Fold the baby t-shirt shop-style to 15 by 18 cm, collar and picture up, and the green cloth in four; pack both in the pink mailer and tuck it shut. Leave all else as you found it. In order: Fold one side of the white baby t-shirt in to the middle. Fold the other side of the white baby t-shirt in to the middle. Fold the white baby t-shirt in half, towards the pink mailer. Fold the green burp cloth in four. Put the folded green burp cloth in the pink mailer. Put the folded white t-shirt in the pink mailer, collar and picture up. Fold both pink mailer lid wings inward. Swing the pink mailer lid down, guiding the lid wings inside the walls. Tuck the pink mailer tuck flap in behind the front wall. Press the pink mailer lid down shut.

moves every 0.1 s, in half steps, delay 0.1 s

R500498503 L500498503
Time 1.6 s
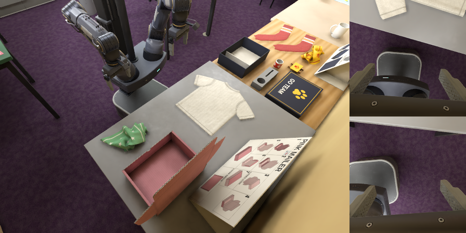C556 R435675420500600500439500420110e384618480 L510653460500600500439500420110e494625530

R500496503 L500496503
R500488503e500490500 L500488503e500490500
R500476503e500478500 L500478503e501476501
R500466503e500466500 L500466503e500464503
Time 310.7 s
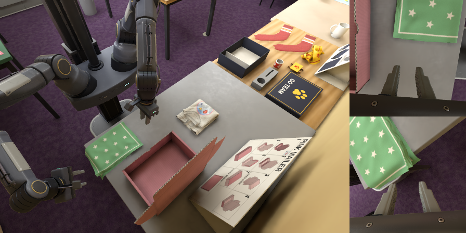C556 R411690303518588544523540411037e351617334 L471677363486599490434498575026e477578436

R477496506514524488500e460518506 L503486520492496506500
R479498507514524488500e462516508 L503492511494498503500
R483498509514524491504e465512510
R486496509514524491500e466514509
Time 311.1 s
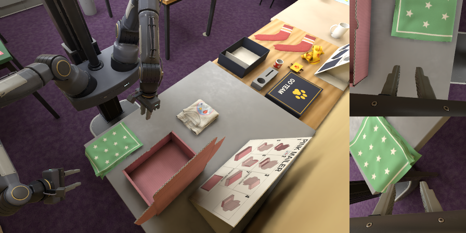C556 R406690304534580549509549413045e342619335 L471674367483597484432500574026e479575443

R489498511515524490500e468516508
R489500511521520493500
R490502513524514495500
R493508513525512497500
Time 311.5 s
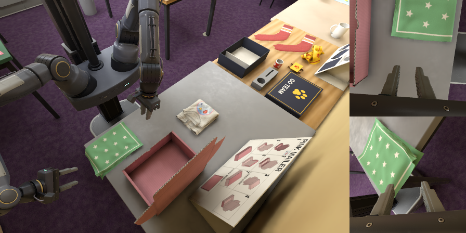C556 R404690305545573552499558419045e336622337 L471674367483597484433500574026e479575443

R493512516527512495500
R490516516527512495500
R490518516527510495503
R493520516528510497500
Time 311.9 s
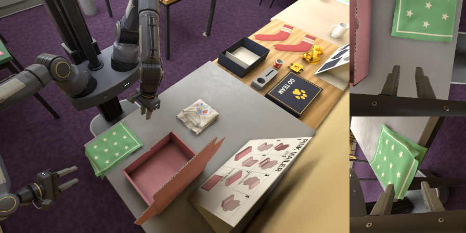C556 R402693308553559561494574433045e335629336 L471674367483597484433500574026e479575443

R493522516528512497500
R493524516527512495500
R493524516527510495500
R496524516527510495500
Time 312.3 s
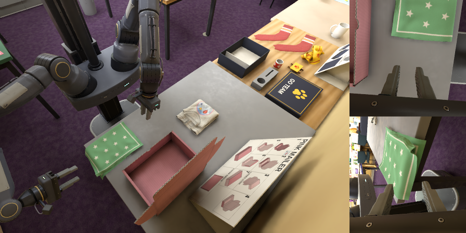C556 R400698311560544567492586450048e334637335 L471674367483597484433500574026e479575443

R496522516527512495500
R495522514528512497500
R494520511527512498500
R496516510525512497500
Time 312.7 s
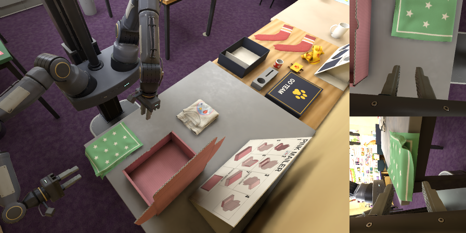C556 R399703313566529569491594468048e333647336 L471674367483597484433500574026e479575443

R497512509527512495500
R499508507527510495500
R500506506525510497500
R499502504516506498500
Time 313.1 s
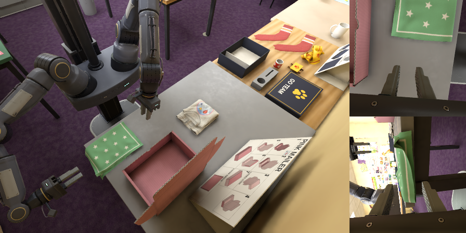C556 R399706314572514568492599488048e333655337 L471674367483597484433500574026e479575443

hold
hold
hold
R510502510
R521504518
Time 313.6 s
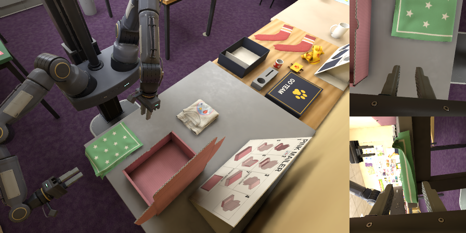C556 R398706314573511567492599493048e333657337 L471674367483597484433500574026e479575443

R529506525
R530506526
R530504526e493508504
R526500525e493504504
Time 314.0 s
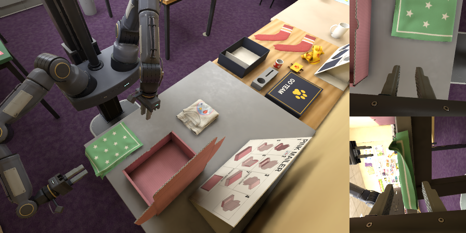C556 R404708318573511567492599493048e333657337 L471674367483597484433500574026e479575443

R523498522
R520498522
R520498520
R516498518
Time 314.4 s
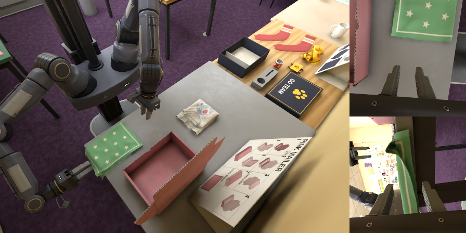C556 R409708323573511567492599493048e331657338 L471674367483597484433500574026e479575443

R513498513
R509498511500500500493
R506496506
R501494504500500500484
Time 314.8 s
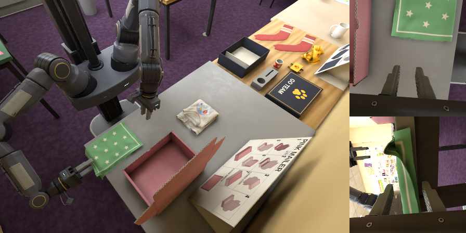C556 R411708325573511567492599493048e331656338 L471674367483597484433500574026e479575443

R499490501
R499488501500500500476
R500488503
R500488503500500500494
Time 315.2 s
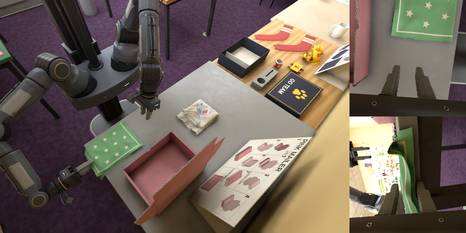C556 R411707325573511567492599493024e331655338 L471674367483597484433500574026e479575443

R500490503
R500492503499500499492
hold
R501494501500500500493
